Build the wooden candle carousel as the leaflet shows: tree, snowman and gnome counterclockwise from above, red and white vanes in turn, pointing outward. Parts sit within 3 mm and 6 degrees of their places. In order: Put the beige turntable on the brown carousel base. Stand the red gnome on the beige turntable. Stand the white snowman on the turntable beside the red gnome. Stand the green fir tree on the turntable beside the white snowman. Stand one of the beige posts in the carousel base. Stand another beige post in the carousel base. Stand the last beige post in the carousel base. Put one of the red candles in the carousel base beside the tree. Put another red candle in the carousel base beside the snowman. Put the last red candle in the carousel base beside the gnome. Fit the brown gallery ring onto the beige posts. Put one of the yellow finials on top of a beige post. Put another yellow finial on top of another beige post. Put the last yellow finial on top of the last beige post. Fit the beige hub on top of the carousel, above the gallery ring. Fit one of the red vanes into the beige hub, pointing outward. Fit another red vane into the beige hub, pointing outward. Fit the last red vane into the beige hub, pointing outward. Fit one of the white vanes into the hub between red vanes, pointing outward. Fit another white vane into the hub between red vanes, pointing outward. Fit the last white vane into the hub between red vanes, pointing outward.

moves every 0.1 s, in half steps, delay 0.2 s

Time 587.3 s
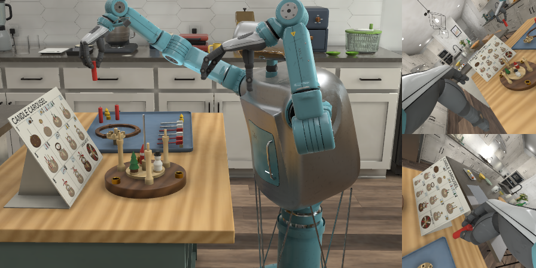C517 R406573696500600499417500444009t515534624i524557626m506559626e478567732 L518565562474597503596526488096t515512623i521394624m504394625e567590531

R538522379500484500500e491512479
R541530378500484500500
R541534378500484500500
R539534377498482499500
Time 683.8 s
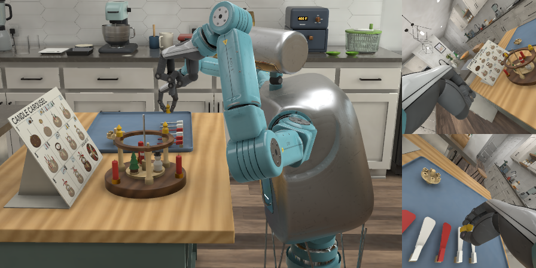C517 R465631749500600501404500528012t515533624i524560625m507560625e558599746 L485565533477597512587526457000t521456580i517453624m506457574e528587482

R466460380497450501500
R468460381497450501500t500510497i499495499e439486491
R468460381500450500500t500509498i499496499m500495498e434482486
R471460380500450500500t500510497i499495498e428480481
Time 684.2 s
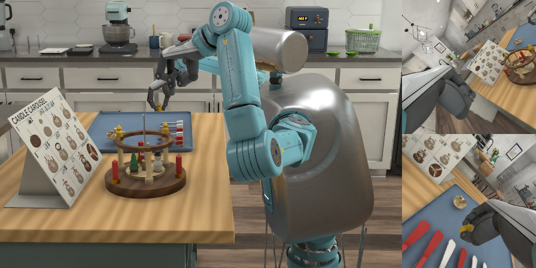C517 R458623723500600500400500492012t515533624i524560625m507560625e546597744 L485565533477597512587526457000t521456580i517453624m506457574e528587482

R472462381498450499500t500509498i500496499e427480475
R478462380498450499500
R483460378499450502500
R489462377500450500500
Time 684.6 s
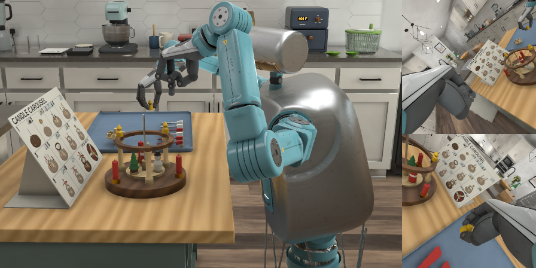C517 R452614697501600500410501456012t515533624i524560625m507560625e530593739 L484565533477597512587526457000t521456580i517453624m506457574e528587482

R493460377498452499500
R500460376498452499500e428472444
R507460378499452502500
R513462379499454502500
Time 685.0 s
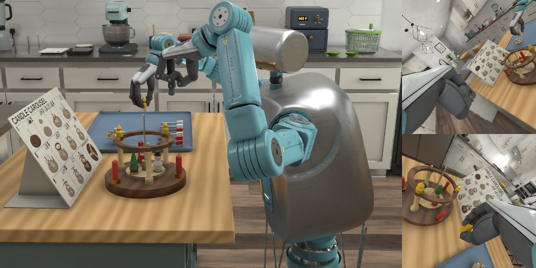C517 R451606671501600500432501427012t515533625i524560625m507560625e514588728 L485566533477597512587526457000t521456580i517453624m506457574e528587482

R517462379500456500500
R520462378500458500500
R523462378498460499500e451466415
R523468378498464499500
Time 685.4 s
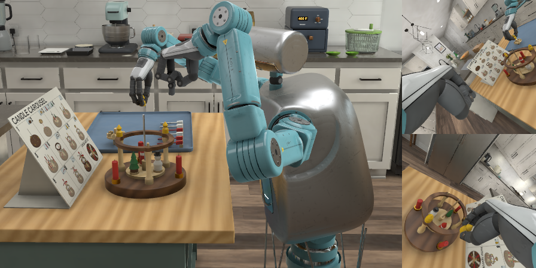C517 R454598645500600501460501408012t515533625i524560625m507560625e500583712 L485565533477597512587526457000t521456580i517453624m506457574e528587482

R523476378500466500500
R522496379499468502500t502509497m499496498
R520522390499472502500
R514554430498482499500t502510497i499496498m499495498e481522460
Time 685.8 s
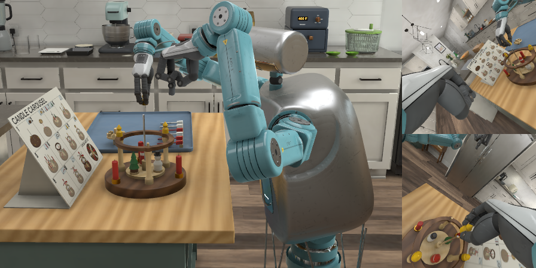C517 R459591618501600501487501401012t515533625i524560625m507560625e492578692 L485565533477597512587526457000t521456580i517453624m506457574e528587483

R506578469498492499500t501509498e489536499
R502578492t501510497i499495498
R500568500t500508498i499496499m500496499
R500550500
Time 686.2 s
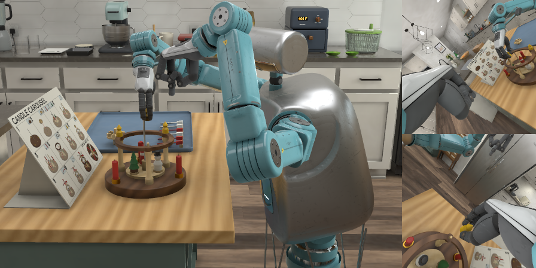C517 R462604605501600501498501400012t515533624i524560625m506560625e489584688 L485565533477597512587526457000t521456580i517453624m506457574e528587482

R500536500
R500520500
R499506502
hold
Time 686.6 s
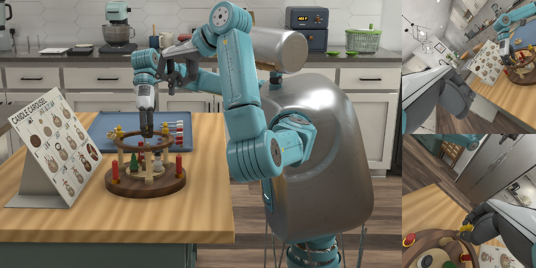C517 R462614605501600500498500400012t515533624i524560625m506560625e489589690 L485565533477597512587526457000t521456580i517453624m506457574e528587482

hold
hold
R499502502498500503500
R498506503495500504500
R498508503
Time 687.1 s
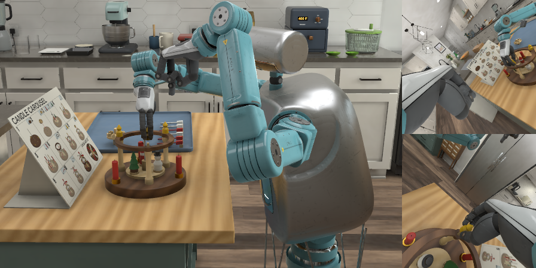C517 R462614605500600500498500400012t515533624i524560625m506560625e489590690 L485565532477597512587526457000t521456580i517453624m506457574e528587482

R497510501
R500510500499500502500
R500510500
R500510500
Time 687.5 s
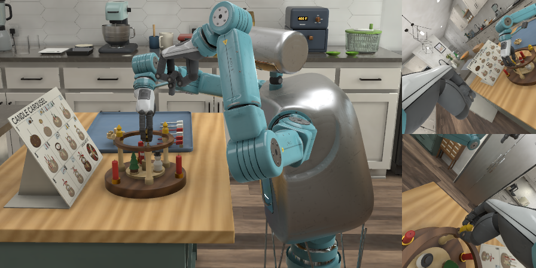C517 R461616606499600498498498400012t515533624i524560625m506560625e489591691 L485565533477597512587526457000t521456580i517453624m506457574e528587482

R500510500
R500510500
R500510500
R500510500
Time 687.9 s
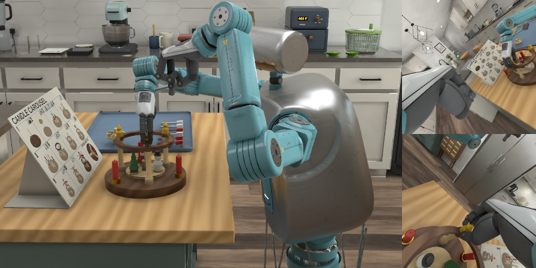C517 R461618606498600497498497400012t515533624i524560625m506560625e489592692 L485565533477597512587526457000t521456580i517453624m506457574e528587482

R500508500
R500506500
R500502500
hold
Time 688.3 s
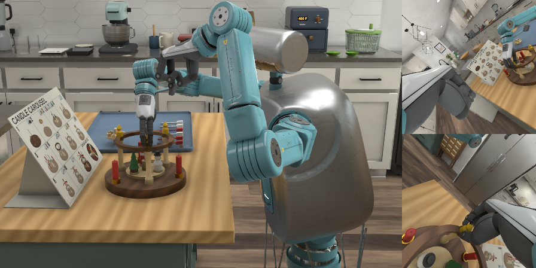C517 R461620606498600497498497400012t515533624i524560625m506560625e489594692 L485565533477597512587526457000t521456580i517453624m506457574e528587482

hold
Rt500504499i499498499m500498499
Rt499500500i500499500m500499500
Rt500499500i500501500m500501500
Rt500499500i500502500m500502500
Rt500498500i500503500m500503500
Rt500497500i500503500m500503500
Rt500492500i500508500m500509500
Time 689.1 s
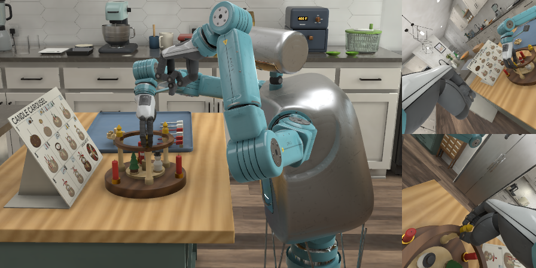C517 R461620606498600497498497400016t515531625i524562625m506562626e489594692 L485565533477597512587526457000t521456580i517453624m506457574e528587482

hold
Rm500505500
hold
hold
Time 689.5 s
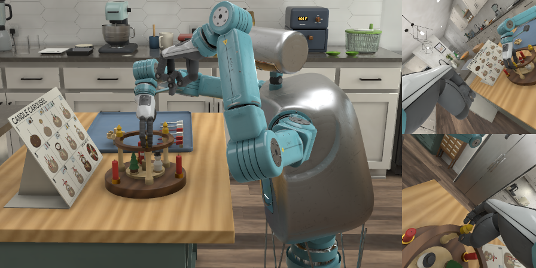C517 R461620606498600497498497400031t515524625i524570625m506570626e489594692 L485565533477597512587526457000t521456580i517453624m506457574e528587482

hold
R500488500
R500466500
R500438500e501460489
R500416500e503448483
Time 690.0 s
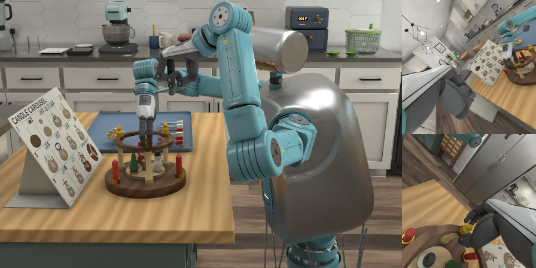C517 R461618606498600497498497400033t515523625i524571625m506571626e489592692 L485565533477597512587526457000t521456580i517453624m506457574e528587482

R497406514500504500500e507444488
R487408539500514500500
R484432546500516500500
R490468526
